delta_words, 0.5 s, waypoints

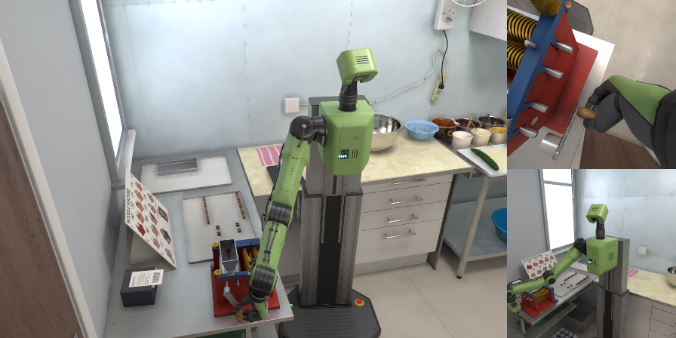R -76 1076 955, -75 64 16, 66 75 9, 17, tips 15 29 124, 24 61 125, 6 63 125, -10 43 55. Base. Camera 1973, -2 49 87, 100 3 0

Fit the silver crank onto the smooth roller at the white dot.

R left 4 down 3 away 14 tipnear 2 tipleft 2 close 15t502517495i499490497m500494498r500500500 B500500500
